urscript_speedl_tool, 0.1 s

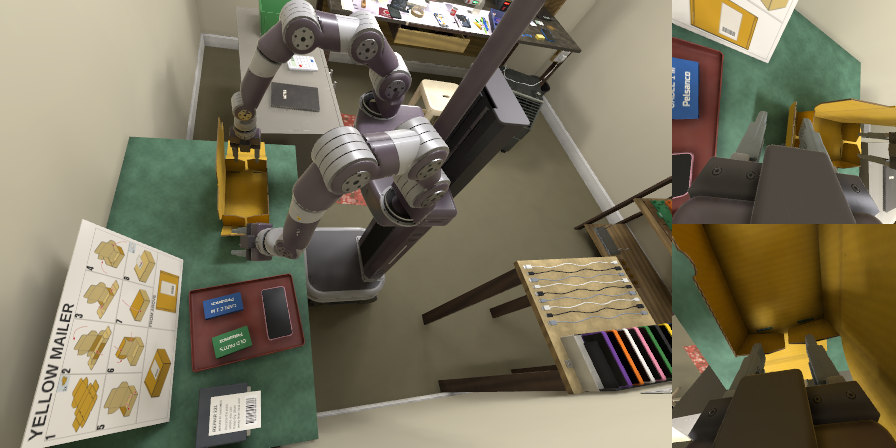R -136 868 729, 0 100 1, -100 0 -10, 59. L -107 802 371, -64 72 28, -9 -43 90, 48. Base. Camera 946, 18 85 49, 98 -21 0

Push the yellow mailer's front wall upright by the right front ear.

speedl(in_tool([0.000, 0.000, 0.000, 0.00, 0.00, 0.00]), a=5) # right
rq_move(96) # right
speedl(in_tool([-0.049, -0.157, 0.097, -0.90, -0.11, -0.66]), a=5) # left
rq_move(93) # left
set_base([0.000, 0.000, 0.00])
